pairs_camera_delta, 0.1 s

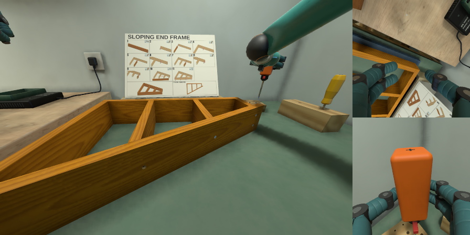R 413 -239 532, 67 -11 73, 73 29 -62, 35, tips 0 -24 144, 12 28 147, -12 28 147. L -353 -171 232, -1 70 71, -49 -62 61, 44, tips 0 31 145, 12 -30 147, -12 -30 147. Base. Head 0 25. Camera 233, 0 -91 -42

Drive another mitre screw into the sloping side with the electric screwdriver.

R: position x=+0 y=+6 z=+6 rotation rx=-0.5 ry=+0.0 rz=+1.1 grip=-15 thumb thumb_x=+0 thumb_y=+32 thumb_z=-15 index index_x=+0 index_y=-30 index_z=-12 middle middle_x=+0 middle_y=-30 middle_z=-12 | L: position x=+0 y=+0 z=+0 grip=-1 thumb thumb_x=+0 thumb_y=+0 thumb_z=+0 index index_x=+0 index_y=+0 index_z=+0 middle middle_x=+0 middle_y=+0 middle_z=+0 | base forward=+0 left=+0 turn_left=+0.0
